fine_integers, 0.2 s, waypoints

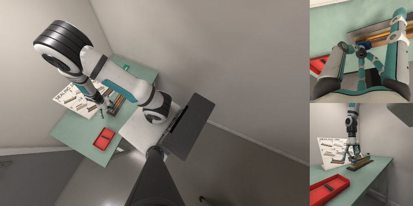R 453 143 97, 0 0 -100, -87 -50 0, 24, tips 0 -20 146, 100 -33 140, 12 16 146, -12 17 146, -89 -29 145. Base. Camera -24 143 927, 21 -29 -93, -81 -59 0
45330,14320,9663,27189,-15677,-21,2443,0,-1974,14596,9995,-3295,13990,1190,1597,14600,-1210,1715,14609,-8914,-2871,14513,0,0,0

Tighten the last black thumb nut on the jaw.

45350,14353,9744,27206,-15648,-21,951,0,-1573,14396,10016,-3261,14008,885,1402,14402,-1114,1313,14411,-8905,-2864,14521,-9,6,0
